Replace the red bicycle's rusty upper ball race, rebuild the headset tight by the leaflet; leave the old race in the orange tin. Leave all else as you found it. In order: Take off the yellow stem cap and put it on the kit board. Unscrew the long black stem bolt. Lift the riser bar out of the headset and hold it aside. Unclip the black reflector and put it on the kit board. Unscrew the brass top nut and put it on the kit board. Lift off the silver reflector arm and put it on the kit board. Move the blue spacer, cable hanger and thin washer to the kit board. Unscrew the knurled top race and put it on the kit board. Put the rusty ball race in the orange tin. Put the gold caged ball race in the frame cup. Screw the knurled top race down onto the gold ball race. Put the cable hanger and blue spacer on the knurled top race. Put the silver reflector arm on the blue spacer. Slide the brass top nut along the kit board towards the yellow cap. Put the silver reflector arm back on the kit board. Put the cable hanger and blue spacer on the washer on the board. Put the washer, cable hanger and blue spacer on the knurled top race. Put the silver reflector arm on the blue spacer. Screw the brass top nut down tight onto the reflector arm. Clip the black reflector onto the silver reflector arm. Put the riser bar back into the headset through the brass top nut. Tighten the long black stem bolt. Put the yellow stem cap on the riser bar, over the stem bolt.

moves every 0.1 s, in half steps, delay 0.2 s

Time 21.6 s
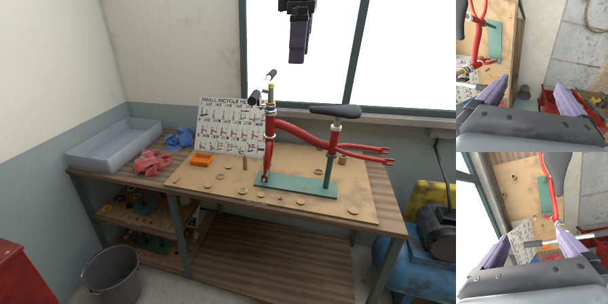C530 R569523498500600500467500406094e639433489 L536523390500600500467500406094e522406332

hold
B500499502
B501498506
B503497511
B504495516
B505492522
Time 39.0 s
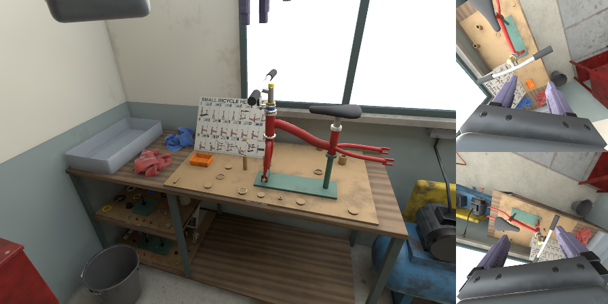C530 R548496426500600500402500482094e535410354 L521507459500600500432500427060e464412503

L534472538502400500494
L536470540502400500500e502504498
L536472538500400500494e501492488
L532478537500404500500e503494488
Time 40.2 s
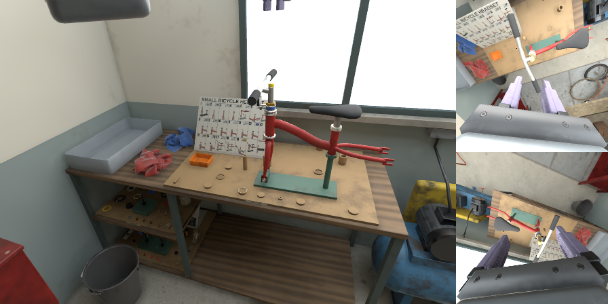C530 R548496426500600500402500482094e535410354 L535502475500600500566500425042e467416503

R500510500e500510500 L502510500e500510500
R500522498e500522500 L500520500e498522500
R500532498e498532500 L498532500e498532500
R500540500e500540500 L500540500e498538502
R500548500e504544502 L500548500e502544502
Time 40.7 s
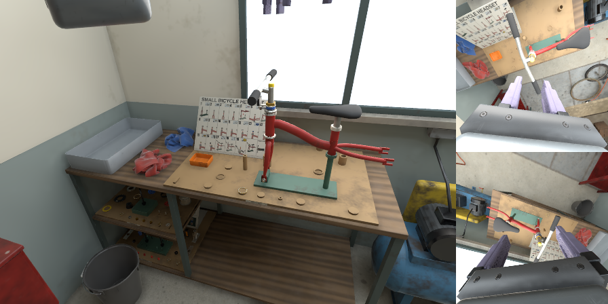C530 R548501426500600500402500482094e535415354 L535506475500600500566500424042e467420503

R500548500e504544502 L500548500e502544502
R500544500e502542502 L500544500e500542502
R500542500e500542500 L500542500e500542502
R500542500e500540500 L500542500e500542502
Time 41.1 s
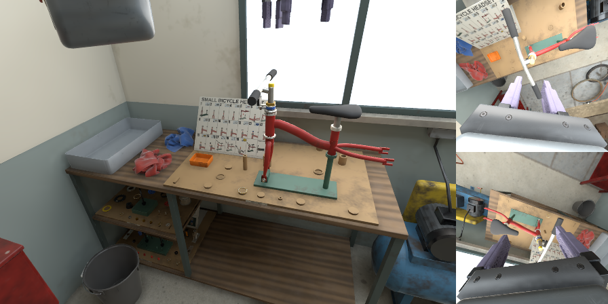C530 R548511426500600500402500482094e536424354 L535516475500600500565500424042e467430503

R500538500e500538500 L500538500e498538500
R500536500e498538500 L500536500e498536500
R500538500e500540500 L500538500e498538500
R500542500e500542500 L500542500e500542502
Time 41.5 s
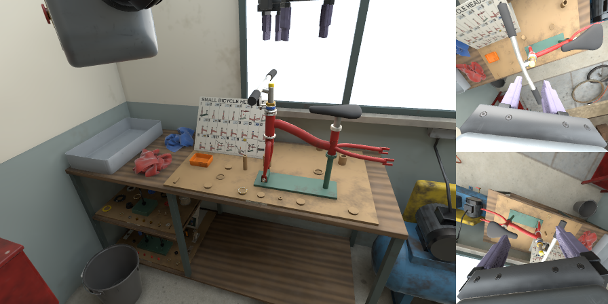C530 R548520426500600500402500482094e536433354 L535525475500600500566500424042e467438503

R500540500e500540500 L500540500e500540500
R500538500e500540500 L500538500e500538500
R500538500e500540500 L500538500e500538500
R500540500e500540500 L500540500e500540502
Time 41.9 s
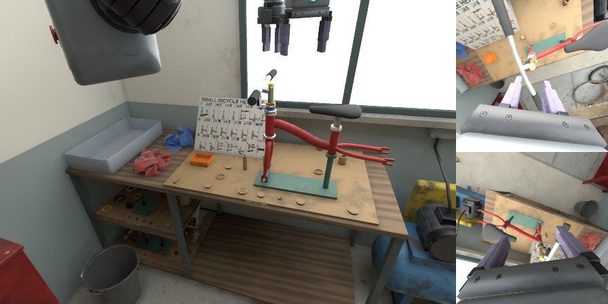C530 R548529426500600500402500482094e536442354 L535534475500600500566500424042e467447503

R500538500e500538500 L500538500e500538500
R500536500e498536500 L500536500e498536500
R500538500e498538500 L500538500e498538500
R500540500e500540500 L500540500e500540500
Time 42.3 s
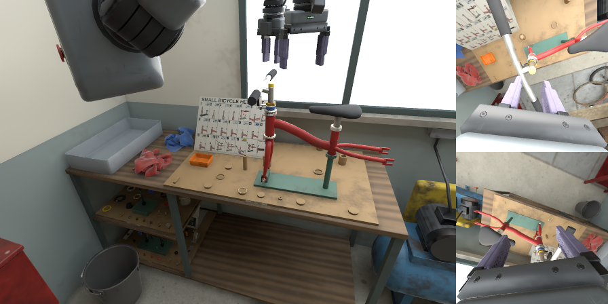C530 R548537426500600500402500482094e536450354 L535542475500600500566500424042e467456503

R500538500e500540500 L500538500e500540500
R500532500e498536500 L500532500e498536500
R500522500e496528500 L500522500e496528498
R500510500e496514500 L502510500e498514498
